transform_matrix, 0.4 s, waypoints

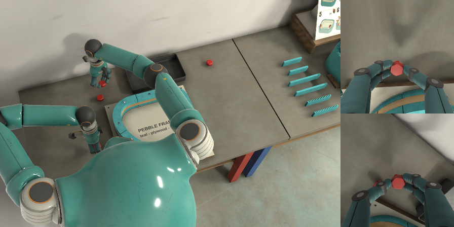R 603 -83 52, 0 0 -100, 53 -85 0, 22, tips 0 -19 145, 12 19 146, -12 21 146. L 313 40 54, 0 -1 -100, 98 -21 0, 22, tips 0 20 145, 12 -18 146, -12 -20 146. Base. Camera -341 60 1325, 45 -25 -86, -42 -91 4
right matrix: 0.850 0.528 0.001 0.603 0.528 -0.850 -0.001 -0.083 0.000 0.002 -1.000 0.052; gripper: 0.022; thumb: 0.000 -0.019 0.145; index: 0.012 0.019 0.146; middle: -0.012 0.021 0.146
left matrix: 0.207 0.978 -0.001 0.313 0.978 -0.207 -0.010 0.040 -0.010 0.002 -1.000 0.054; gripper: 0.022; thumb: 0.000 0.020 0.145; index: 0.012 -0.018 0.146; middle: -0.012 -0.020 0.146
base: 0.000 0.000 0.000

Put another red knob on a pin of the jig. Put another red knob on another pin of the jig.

right matrix: 0.521 0.854 0.004 0.594 0.854 -0.521 -0.001 -0.079 0.001 0.003 -1.000 0.102; gripper: 0.007; thumb: 0.000 -0.002 0.138; index: 0.012 0.007 0.142; middle: -0.012 0.008 0.142
left matrix: -0.239 0.971 -0.008 0.312 0.971 0.239 -0.008 0.064 -0.006 -0.010 -1.000 0.116; gripper: 0.006; thumb: 0.000 0.000 0.136; index: 0.012 -0.003 0.140; middle: -0.012 -0.004 0.140
